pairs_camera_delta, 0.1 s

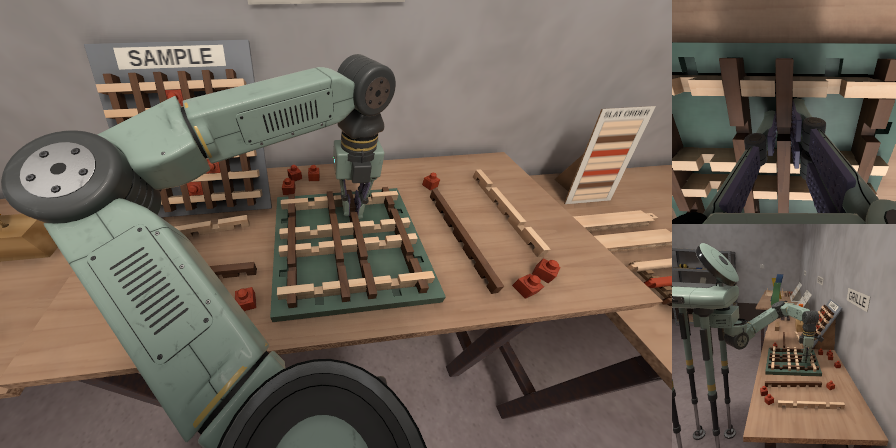R 36 -37 556, -3 69 72, 99 -7 10, 13. Base. Head -7 47. Camera 417, 0 -68 -73

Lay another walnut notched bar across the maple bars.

position x=-1 y=+1 z=+1 rotation rx=+0.5 ry=+0.0 rz=+0.0 grip=+14 | base forward=+0 left=+0 turn_left=+0.0 | head pan=-0.1 tilt=+0.0
